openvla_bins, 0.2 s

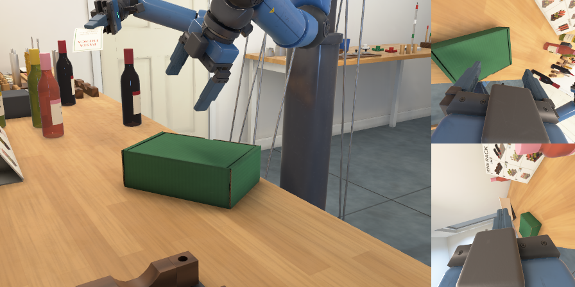R -338 -315 1209, -29 56 -78, 4 82 57, 0. L -54 -110 860, -46 69 56, -55 -71 43, 94. Base. Camera 371, 0 -95 -30

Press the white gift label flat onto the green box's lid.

145 144 97 127 104 122 0 128 128 128 128 128 128 255 128 128 128
